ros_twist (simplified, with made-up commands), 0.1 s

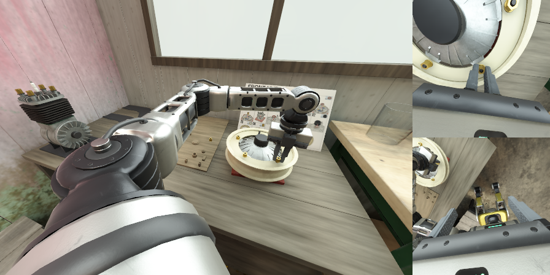R 340 25 488, 0 0 -100, 0 -100 0, 110. L 489 259 117, 0 0 -100, 58 -82 0, 13. Base. Head 60 35. Camera 85 76 452, 42 71 -57, 86 -51 0

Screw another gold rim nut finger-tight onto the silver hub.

right_twist: {linear: {x: 0.000, y: 0.000, z: 0.000}, angular: {x: 0.00, y: 0.00, z: 0.00}}
right_gripper: {position: 0.110}
left_twist: {linear: {x: 0.000, y: 0.000, z: 0.000}, angular: {x: 0.00, y: 0.00, z: -0.52}}
left_gripper: {position: 0.000}
cmd_vel: {linear: {x: 0.000, y: 0.000}, angular: {z: 0.00}}
head: {pan: 0.00, tilt: 0.00}
